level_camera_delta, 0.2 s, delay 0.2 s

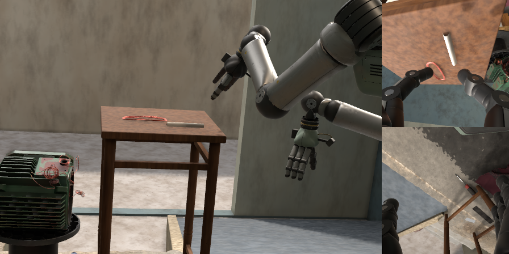R 427 549 1893, 0 100 0, -59 0 -81, 126, tips 0 -75 145, 23 74 147, 0 74 147, -23 74 147. L 108 316 1920, -52 85 11, -13 5 -99, 33, tips 0 26 145, 23 -103 129, 0 -24 146, -23 -103 129. Camera 1064, 2 22 97, 100 -8 0

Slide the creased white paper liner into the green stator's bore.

R500536500500500500500 L500536500500500500501t500500500i500500500m500500500r500500500
